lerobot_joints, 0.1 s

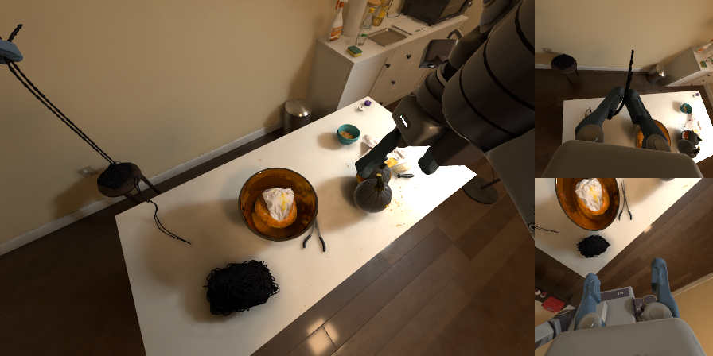R joints 169 -10 5 69 42 -103 -34, 365 -182 1334, 0 0 -100, 0 -100 0, 72. L joints 145 16 47 23 72 -34 114, 542 353 1402, 81 9 -58, 18 -98 10, 1. Torso joints 677. Base. Camera 228 -4 1544, 52 -3 -86, -6 -100 0
{"right_j1.pos": 169.3, "right_j2.pos": -9.7, "right_j3.pos": 4.9, "right_j4.pos": 68.7, "right_j5.pos": 41.6, "right_j6.pos": -102.9, "right_j7.pos": -34.1, "right_grip.pos": 100, "left_j1.pos": 145.0, "left_j2.pos": 16.4, "left_j3.pos": 46.5, "left_j4.pos": 23.5, "left_j5.pos": 71.9, "left_j6.pos": -34.4, "left_j7.pos": 113.9, "left_grip.pos": 2, "t1.pos": 676.6, "forward.pos": 0.0, "left.pos": 0.0, "turn_left.pos": 0.0}

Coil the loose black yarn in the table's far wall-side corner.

{"right_j1.pos": 169.3, "right_j2.pos": -9.7, "right_j3.pos": 4.9, "right_j4.pos": 68.5, "right_j5.pos": 41.5, "right_j6.pos": -103.0, "right_j7.pos": -34.1, "right_grip.pos": 100, "left_j1.pos": 143.5, "left_j2.pos": 3.9, "left_j3.pos": 14.3, "left_j4.pos": 26.8, "left_j5.pos": 62.0, "left_j6.pos": -65.7, "left_j7.pos": 134.3, "left_grip.pos": 0, "t1.pos": 676.1, "forward.pos": -0.1, "left.pos": -0.2, "turn_left.pos": 0.0}
